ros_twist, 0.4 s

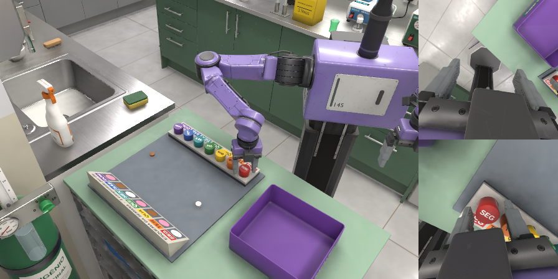R 338 -357 949, -1 0 -100, 27 -96 0, 54. L 488 43 1205, 0 0 -100, 0 -100 0, 94. Base. Camera 1191 -340 1845, -73 -12 -67, -17 98 1

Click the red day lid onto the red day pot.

right_twist: {linear: {x: 0.003, y: 0.000, z: 0.082}, angular: {x: 0.00, y: 0.00, z: 0.00}}
right_gripper: {position: 0.054}
left_twist: {linear: {x: 0.000, y: 0.000, z: 0.000}, angular: {x: 0.00, y: 0.00, z: 0.00}}
left_gripper: {position: 0.094}
cmd_vel: {linear: {x: 0.000, y: 0.000}, angular: {z: 0.000}}
